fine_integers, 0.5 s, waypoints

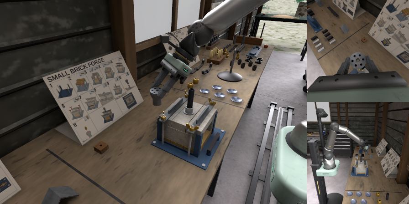R 535 168 256, 39 48 -79, 78 -62 0, 49. Base. Camera 252 665 556, 44 -73 -52, -86 -52 0
53482,16782,25554,-24621,-11882,-8497,4874,0,0,0

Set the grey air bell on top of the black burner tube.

45643,5316,32454,-24400,-12038,-8404,3851,2,-19,0
